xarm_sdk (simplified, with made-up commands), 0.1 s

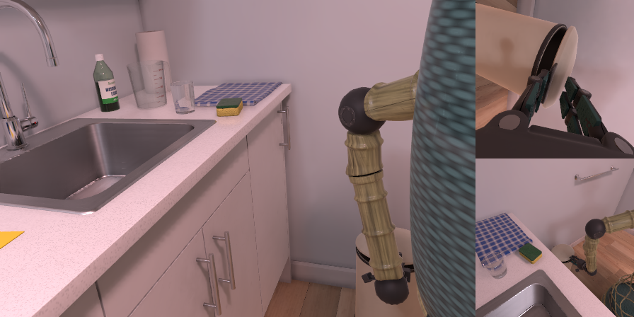R 612 -331 394, 67 -68 -31, 22 -22 95, 32. Camera -193 500 1209, 86 -36 -36, -41 -91 -9
arm.set_servo_cartesian([611.9, -330.6, 394.0, 108.0, 0.2, 44.5])
arm.set_gripper_position(247)

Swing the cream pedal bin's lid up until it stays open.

arm.set_servo_cartesian([617.7, -336.3, 431.7, 111.5, 0.3, 44.5])
arm.set_gripper_position(205)
